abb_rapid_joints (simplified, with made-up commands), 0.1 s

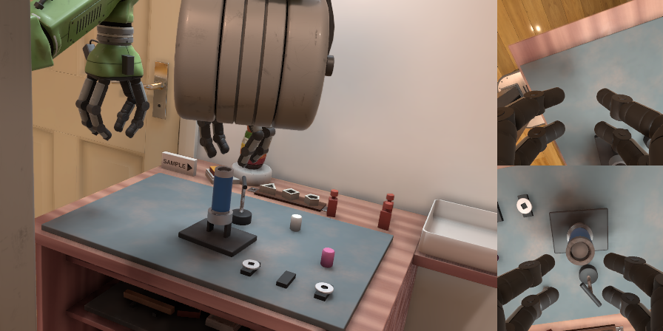R joints -25 -12 81 41 54 -140 -3, 473 -9 168, 0 1 -100, 14 99 1, 46, tips 18 -31 146, 18 30 146, -18 30 147, -18 -30 147. L joints 2 -34 84 65 65 -154 -137, 432 210 173, 0 0 -100, 94 -34 0, 30, tips 19 23 146, 18 -23 147, -18 -23 146, -18 23 147. Torso joints 811. Base. Camera -316 -377 429, 87 37 -31, 42 -90 10
T_ROB_R: MoveAbsJ [-25.5,-12.2,80.7,40.6,54.2,-139.9,-2.5], v10, fine, tool0;
T_ROB_R: g_MoveTo 45.7;
T_ROB_R: Set_thumb [18.4,-31.2,146.4];
T_ROB_R: Set_index [18.4,30.5,146.4];
T_ROB_R: Set_middle [-18.4,30.1,146.5];
T_ROB_R: Set_ring [-18.4,-30.1,146.6];
T_ROB_L: MoveAbsJ [2.0,-33.8,84.2,64.9,65.1,-153.9,-136.8], v10, fine, tool0;
T_ROB_L: g_MoveTo 29.6;
T_ROB_L: Set_thumb [18.7,22.9,146.4];
T_ROB_L: Set_index [18.4,-22.7,146.6];
T_ROB_L: Set_middle [-18.4,-22.6,146.0];
T_ROB_L: Set_ring [-18.4,23.1,146.8];
Set_torso [811.0];
Set_base [0.0,0.0,0.0];

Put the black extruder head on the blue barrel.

T_ROB_R: MoveAbsJ [-24.4,-4.6,72.5,40.1,52.9,-138.1,-14.9], v400, fine, tool0;
T_ROB_R: g_MoveTo 58.7;
T_ROB_R: Set_thumb [18.4,-36.8,146.3];
T_ROB_R: Set_index [18.4,36.8,146.3];
T_ROB_R: Set_middle [-18.4,37.6,146.1];
T_ROB_R: Set_ring [-18.4,-37.2,146.1];
T_ROB_L: MoveAbsJ [2.0,-33.6,84.1,64.7,65.1,-153.9,-136.8], v10, fine, tool0;
T_ROB_L: g_MoveTo 30.2;
T_ROB_L: Set_thumb [18.7,23.7,146.9];
T_ROB_L: Set_index [18.4,-23.0,146.7];
T_ROB_L: Set_middle [-18.4,-22.5,146.1];
T_ROB_L: Set_ring [-18.4,22.3,146.1];
Set_base [-0.2,0.0,0.0];
